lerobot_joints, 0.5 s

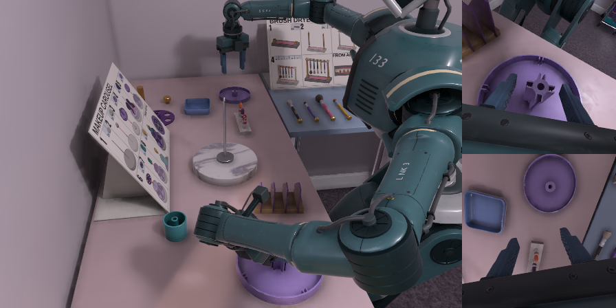R joints 98 65 -100 71 -87 88 -122, 498 -491 906, -1 -2 -100, -79 -61 2, 66. L joints 79 68 -105 100 -53 89 -120, 288 277 819, -62 -45 -64, -59 81 1, 69. Torso joints 333. Base. Camera 316 856 1441, 12 -82 -56, -99 -14 0
{"right_j1.pos": 97.5, "right_j2.pos": 64.5, "right_j3.pos": -100.3, "right_j4.pos": 71.1, "right_j5.pos": -86.7, "right_j6.pos": 88.5, "right_j7.pos": -121.5, "right_grip.pos": 60, "left_j1.pos": 78.7, "left_j2.pos": 67.9, "left_j3.pos": -104.6, "left_j4.pos": 99.9, "left_j5.pos": -52.9, "left_j6.pos": 88.7, "left_j7.pos": -120.0, "left_grip.pos": 63, "t1.pos": 333.0, "forward.pos": 0.0, "left.pos": 0.0, "turn_left.pos": 0.0}

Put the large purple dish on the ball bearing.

{"right_j1.pos": 97.7, "right_j2.pos": 64.5, "right_j3.pos": -100.2, "right_j4.pos": 71.1, "right_j5.pos": -86.7, "right_j6.pos": 88.6, "right_j7.pos": -121.5, "right_grip.pos": 60, "left_j1.pos": 79.9, "left_j2.pos": 67.5, "left_j3.pos": -107.1, "left_j4.pos": 99.8, "left_j5.pos": -52.7, "left_j6.pos": 87.3, "left_j7.pos": -120.8, "left_grip.pos": 22, "t1.pos": 331.9, "forward.pos": -0.1, "left.pos": 0.1, "turn_left.pos": 0.0}
